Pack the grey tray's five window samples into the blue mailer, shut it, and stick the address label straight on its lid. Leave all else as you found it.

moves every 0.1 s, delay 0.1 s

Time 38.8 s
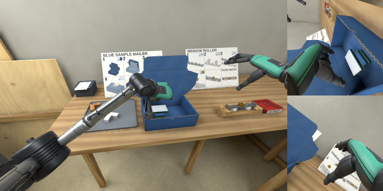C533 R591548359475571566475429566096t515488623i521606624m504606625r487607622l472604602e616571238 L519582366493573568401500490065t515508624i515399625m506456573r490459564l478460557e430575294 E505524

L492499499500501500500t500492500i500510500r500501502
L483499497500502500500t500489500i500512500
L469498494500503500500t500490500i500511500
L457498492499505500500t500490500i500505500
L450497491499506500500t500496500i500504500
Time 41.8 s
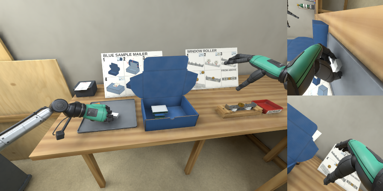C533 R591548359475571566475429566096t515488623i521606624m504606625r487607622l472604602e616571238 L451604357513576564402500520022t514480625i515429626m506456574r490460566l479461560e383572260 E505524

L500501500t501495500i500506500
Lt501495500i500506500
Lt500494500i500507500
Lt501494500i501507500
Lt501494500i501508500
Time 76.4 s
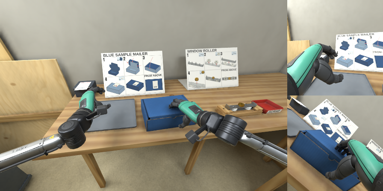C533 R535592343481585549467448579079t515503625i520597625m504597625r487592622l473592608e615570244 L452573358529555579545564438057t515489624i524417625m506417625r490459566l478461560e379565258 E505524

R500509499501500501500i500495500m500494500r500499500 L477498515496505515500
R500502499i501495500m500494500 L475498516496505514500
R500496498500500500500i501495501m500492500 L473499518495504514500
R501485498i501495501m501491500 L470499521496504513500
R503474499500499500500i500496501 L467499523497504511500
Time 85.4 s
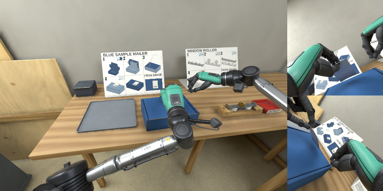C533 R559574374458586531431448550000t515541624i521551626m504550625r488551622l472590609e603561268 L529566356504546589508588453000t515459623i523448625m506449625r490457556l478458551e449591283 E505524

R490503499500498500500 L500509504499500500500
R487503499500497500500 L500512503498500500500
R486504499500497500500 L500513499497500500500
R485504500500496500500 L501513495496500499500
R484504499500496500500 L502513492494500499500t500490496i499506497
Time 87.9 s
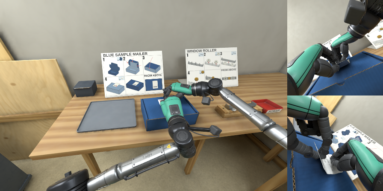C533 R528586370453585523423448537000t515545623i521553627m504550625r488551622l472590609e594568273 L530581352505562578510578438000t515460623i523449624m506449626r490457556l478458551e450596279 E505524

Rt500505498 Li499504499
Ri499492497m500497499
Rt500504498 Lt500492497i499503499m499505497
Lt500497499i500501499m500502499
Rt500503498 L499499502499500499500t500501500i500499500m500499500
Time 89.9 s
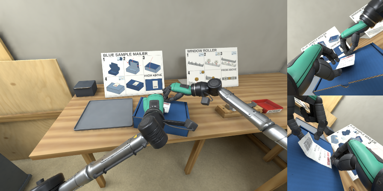C533 R527586369453585523423448537000t515547622i522554627m504550625r488550621l472590609e594568273 L513581349513578562494563422019t516473625i524439625m506438626r490459566l479461559e434597276 E505524

Rr500497500 L491509508502510504500t498498500
Ri499491497r500500499 L495509506501506502500t499498500
Ri499490497r500499500 L498508504501503501500
Rt501500500 L499507503500501501500t500498500
hold
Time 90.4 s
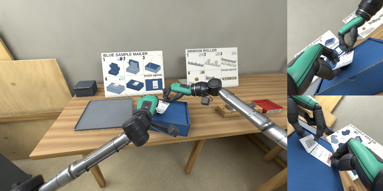C533 R528586370453585524423448537000t515547622i523553626m504550625r488548622l472590609e594568274 L510584351518576562480565426016t514470624i524439625m506438626r490459566l479461559e422596275 E505524

Ri498491497
hold
Lt500500501i500503500m500504500
R501504499 L500502503500501500500t500498501i500505500m500506500
R502501498 L500501502500502500500t500498501
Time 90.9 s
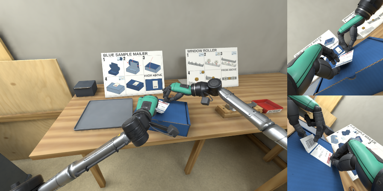C533 R528586370453585523423448537000t514547622i522552626m504550625r488547622l472590609e594568273 L510584351518577562479564426010t515466624i524440625m506440626r490459566l479461559e422596275 E505524

R505498494i498494498m500498499r500504500 L501500501501504500500t500497500i500505500m500506499
R509495488t502503500 L501499500501507500500t500496500i500505500m500506499
R514495480t502505499i498494498m500498499 L501497499501508499500t500495500i500505500m500505500
R516497475t502507498i499493497 L500496498501508499500i499504500m500500501
R517500475t502504498i499494497m500499499 L500496498501509500500t500498499i499501499m500501499
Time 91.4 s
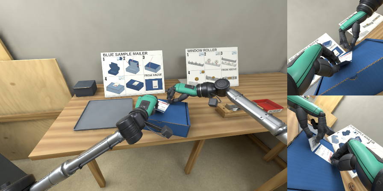C533 R532585363454586523423449538000t514545623i521552626m504549625r488550622l472590609e599568269 L510584351525576560472565430000t514462625i524448626m506447626r490459566l479461559e418594274 E505524

R516503478t502505498 L500497499501509500500t501494498i499502499m500505497r500500499l500500499
R512506483t502505498i499492497m500498499 L500497499501508499500t502489496i499505498m499508496r500500497l500500497
R507508489t501499500i500496499m500499500 L500497499501507499500t502486495i499506498m499508496
R503507495t501498500 L500497499501506500500r500500497l501499497
R502507498i500494498r500498500 L500498499500504500500t502486495i498506498r500500497l501499498
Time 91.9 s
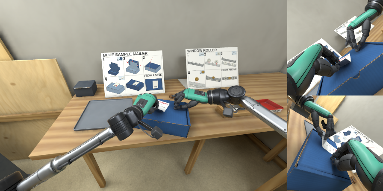C533 R538587354454585524423448537000t514547622i521554626m503551626r488551622l472590609e607570258 L510582351534575558462567436000t514460624i524449625m506449625r490460564l479461557e411590274 E505524

Rt501500500i499490497m501497499r500496500 Ll501499498
L501500500r500500497l500500498
Ll500500498
Rt501501500i499490496 Li499506497r500499497l500500498
Ri499491497
Lr500499497l500499498
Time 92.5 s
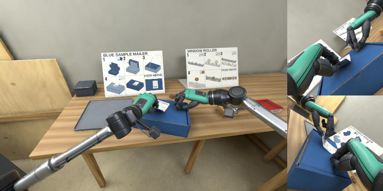C533 R539587354453585524423448537000t514546622i522552626m504551626r488547622l472590609e608570258 L510582351535575557461567437000t514460624i523449625m506449625r490459559l479460553e410589275 E505524

hold
L502500500
Lr500499499l500499500
hold
hold
L502499501
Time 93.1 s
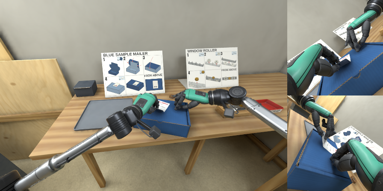C533 R539587354453585524423448537000t514547622i522552626m504551626r488547622l472590609e608570258 L511582351535575557461567436000t514460624i524449625m506449625r490458556l478458551e410589275 E505524

L503497502498500501500
L503495503496500502500
L504494504496501503500e502489513
Re501498501 L504495504496501502500e502490512
L503495503496500502500
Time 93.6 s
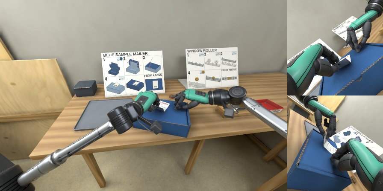C533 R539587354453585524423448537000t514547622i522552626m504551626r488547622l472590609e608570258 L511581352533578553459563434000t514460624i524449625m506449625r490458556l478458551e411587278 E505524

L503495503
L503495503499500501500
L503495503499500501500
L503495503499500501500
L503495503499500501500
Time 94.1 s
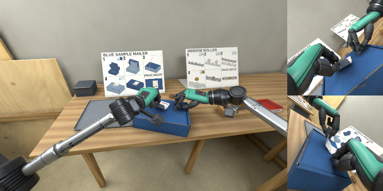C533 R539587354453585524423448537000t514547622i522552626m504551626r488547622l472590609e608569258 L512578353531581550457559431000t514460624i524449625m506449625r490458556l478458551e413584282 E505524

L503495503
L503495503499500500500
L503495503
L503495503499500501500
L503495503499500501500
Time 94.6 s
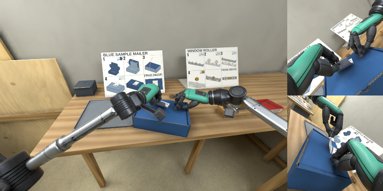C533 R539587353453585524423448537000t514547622i522552626m504551626r488547622l472590609e608569258 L513575354530582549457558430000t514460624i524449625m506449625r490458556l478458551e415582284 E505524

L503494502499500501500
L502494502
hold
Rm500496498
hold
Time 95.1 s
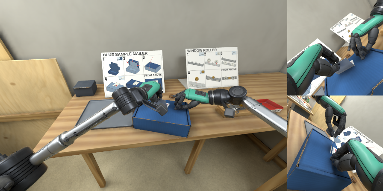C533 R539586353453585523423448537000t514547622i522552626m504551626r488547622l472590609e608569258 L514573356529583548456556430000t514460624i524449625m506449625r490458556l478458551e416581286 E505524

hold
L500497500
L501495501499500500500
L501494502498500501500t503486495r500499499
L501496504
L502497505498500501500
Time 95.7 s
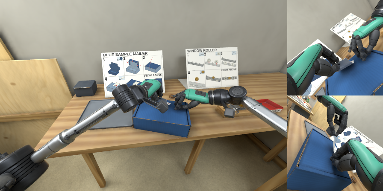C533 R539587353453585524423448537000t514547622i522551626m504551626r488547622l472590609e608569258 L514572356529584547456555429000t515460624i524449625m506449625r490457556l478458551e417580287 E505524

L502496504
L503496503498500501500
L502496504
L502495505499500501500
L502495504498500501500
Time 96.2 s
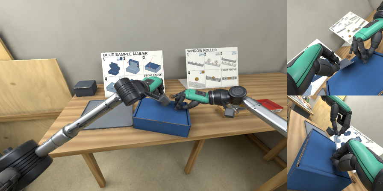C533 R539587353453585523423448537000t514547622i522551626m504551626r488547622l472590609e608569258 L515569358527585544455552427000t515460624i524449625m506449625r490457556l478458551e419577290 E505524

L502496503
L502496504
L502495504
L502495503
L501495503499500501500
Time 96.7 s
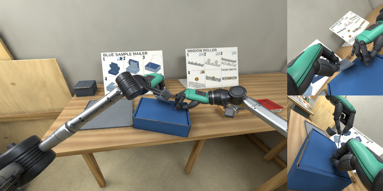C533 R539587353453585523423448537000t514547622i522551626m504551626r488547622l472590609e608569258 L516567359527586543455551427000t515460624i524449625m506449625r490457556l478458551e421575292 E505524

L501495503
L502495503500500500500
L502496502
L501495502
L501495503
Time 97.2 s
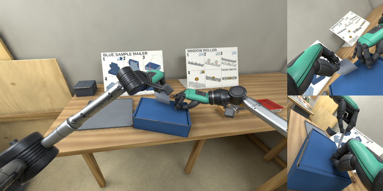C533 R539587353453585523423448537000t514547622i522551626m504551626r488547622l472590609e608569258 L517564360526587542454550426000t515460624i524449625m506449625r490457556l478458551e423574293 E505524

L502495503
L502495503
L501496503
hold
hold
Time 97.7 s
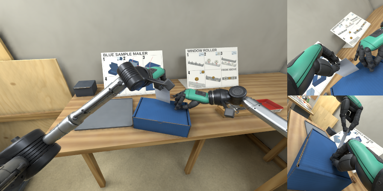C533 R539587353453585523423448537000t514547622i522551626m504551626r488547622l472590609e608569258 L517561361526587542454550426000t515460624i524449625m506449625r490457556l478458551e424572294 E505524

hold
hold
hold
L500501501
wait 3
R500507502 L501501500502499499500
R501507503 L502501499504497498500
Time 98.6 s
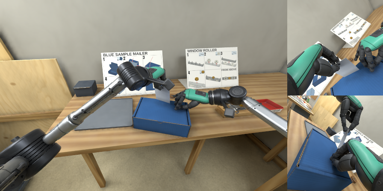C533 R539587353453585523423448537000t514547622i522551626m504551626r488547622l472590609e608569258 L517561361526587542454550426000t515460624i524449625m506449625r490457556l478458551e424572294 E505524

R503507506 L503501497507495497500
R505507508 L505501496510493497500e501510495
R506507510 L506503496511492496500
R506507510 L507504496512492495500
R507507510 L507506496513491495500
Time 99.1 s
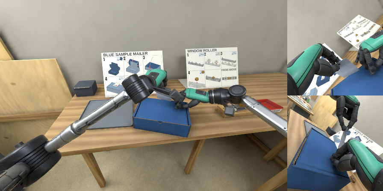C533 R540586356453585523423448537000t514547622i522552626m504550626r488547622l472590609e607569260 L519561360526578557465563431000t515460624i524449625m506449625r490457556l478458551e425577292 E505524

R507507510 L506507496513491496500
R506507510 L505508496512491495500
R506507510 L505508496512491495500
R506507510 L506508496512492496500
R506507509 L506508497511492496500
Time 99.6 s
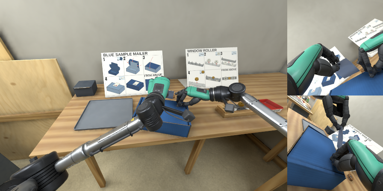C533 R543586359453585523423448537000t514547622i522552626m504550625r488547622l472590609e605569263 L522564357522560577482580443000t515460624i524449625m506449625r490457556l478458551e430588286 E505524

R505507508 L505506499509494497500
R504508506 L503504500506496498500
hold
hold
R502508503
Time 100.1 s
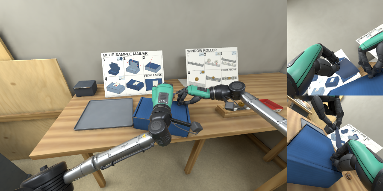C533 R544586362453585523423448537000t514547622i522552626m504550625r488547622l472590609e604569264 L523566356517547587492588454000t515460624i524449625m506449625r490457556l478458551e435592282 E505524

hold
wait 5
R501506503 L499503500
R500505502499501499500 L496505497500501500500e490499499
R498502501 L492508492500503500500
R496499499499502499500 L490509488500503500500
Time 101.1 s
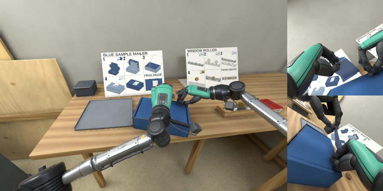C533 R544586362453585523423448537000t514546622i522551626m504550625r488547622l472590609e604568264 L522567355517547587491588454000t515460624i524449625m506449625r490457556l478458551e432592282 E505524

R494496498i498495498m500498499r500504500 L490512487498503501500
R493493498500502500500t502504499i498495498 L492512487497503501500
R493490497t502506499i499495498 L494513488495501501500
R494491497500501500500t503507498i499494498 L496514489493500501500
R493492497499501500500t503508497i499493497m501498498 L498515491492500502500
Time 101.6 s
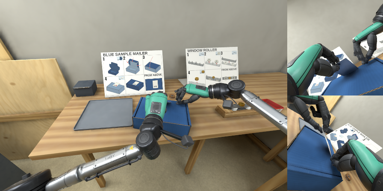C533 R541584360455586524424449540000t513544623i521550626m503549625r488550622l472590609e605568263 L518573348521551583488586450000t515460624i524449625m506449625r490457556l478458551e424594277 E505524

R491493498t503507497i499494497 L498515494492500502500
R483496500t502506498 L499512496493500502500
R474500502500499500500t501498501i500497499m500499500e493499509 L499509497494500502500
R468505503500498500500e488500513
R468509504500497500500t501498500i500497499m500499500
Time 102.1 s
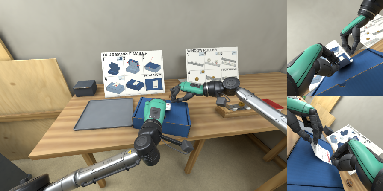C533 R533581360455586523424449541000t514546622i521552626m504551625r488550622l472590609e604566265 L517580345519562576485578439000t515460624i524449625m506449625r490457556l478458551e424595275 E505524

R475509504t501498500 L500500500
R486507502i500497499
R494503501
hold
R500500500
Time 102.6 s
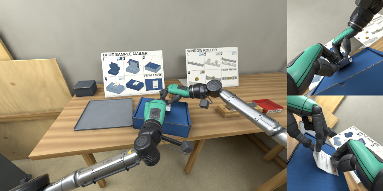C533 R522585362454586522423449539000t514544622i522552626m504550626r488550622l472590609e598568269 L517581345519563575485578439000t515460624i524449625m506449625r490457556l478458551e424595275 E505524

hold
hold
hold
Rt500499500 L500500499
Ri500498499 L499499498
hold
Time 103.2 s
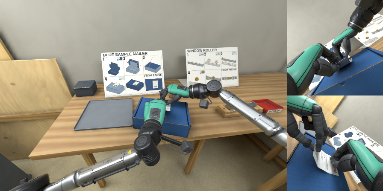C533 R522585362454586522423449539000t514544622i522552626m504550626r488550622l472590609e598568269 L517581345519563575485578439000t515460624i524449625m506449625r490457556l478458551e424595275 E505524

hold
hold
R500502500
R500508500m500499499
R500511499
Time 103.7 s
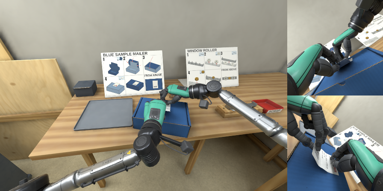C533 R522586362454586522423449539000t514544622i522552626m504550626r488550622l472590609e598568269 L516581344519563575485578439000t515460624i524449625m506449625r490457556l478458551e424595275 E505524

R500512499i500498500 L500500499
R499513500t501500500i499492498m500497499r500496500
R499513500
Rt501500501
Ri498493497
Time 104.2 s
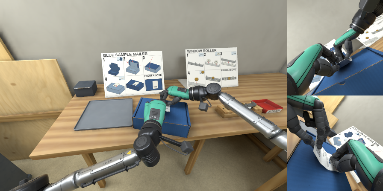C533 R523587362454585524424448538000t514546621i523551626m503552625r488547622l472590609e598570269 L516581345518563576485578439000t515460624i524449625m506449625r490457556l478458551e424596275 E505524

Rt501499501i498494497
Rt502500501i498492497
hold
R499514501 L500499501t501492497i499503499m500504498
L500499501499500500500t500499500i500501500m500501500
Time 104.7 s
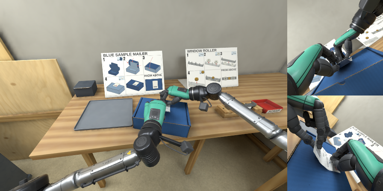C533 R523587362454585524424448538000t514547621i522552626m503552626r488546622l472590609e598570269 L516581345518563576485578439000t515460624i524449625m506449625r490457556l478458551e424596275 E505524

L501498502498500500500t500501500i500499500m500499500
L501497503497500500500t500502500i500498500m500498500
L501498505496500501500t500502500i500497500m500497500e502495507
L501499505494500502500t501502500i500497500m500497500
L500500505490500502500t501507500i500492500m500492500r500501502l500501501
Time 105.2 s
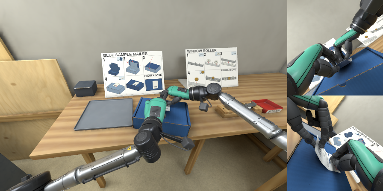C533 R523587362454585524424448538000t514547621i522552626m503552626r488546622l472590609e598570269 L517580345518567572484575435001t514463624i524447625m506446625r490457556l478458551e425595277 E505524

L500502504487500503500t501508500r500502506l501502505
L500503504485500504500t501508499i500494500m500494500r500501504l500501503
L500504504484500504500r500503504l501501505
L501504503483500504500r500502504l501501504
L501503502483500504500t501502500
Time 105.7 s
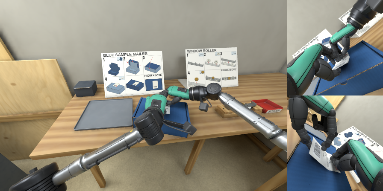C533 R523587362453585524424448538000t514547621i522552626m503552626r488546622l472590609e598570269 L517582346513584553480555419017t515471623i524439625m506438625r490460561l478460556e429592281 E505524

L500503500484500503500t501502501l500500502e512491511
L499502498486500503500t501501501r500500502l500500501
L498501497489500503500t500497501l500500501
L498501495493500502500t499496500r500499501
L498501495496500501500r500499501
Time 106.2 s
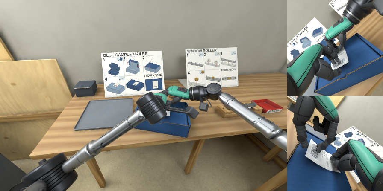C533 R523587362453585524424448538000t514547621i522552626m503552626r488546622l472590609e598570269 L516583343507595530477531408017t516471624i524439625m506438625r490461565l479461559e436588286 E505524

L499501496
L499501498t500499500
hold
L500501502
hold
hold
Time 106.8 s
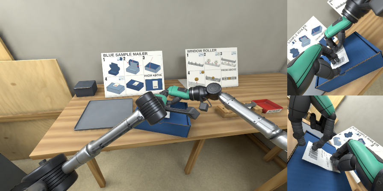C533 R523587362453585524424448538000t514547621i522552626m503552626r488546622l472590609e598570269 L516583341507596529477529407015t515468624i524439625m506438625r490460566l479461560e436589286 E505524

hold
hold
L500502504
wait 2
L499501502
L496498503502501499500
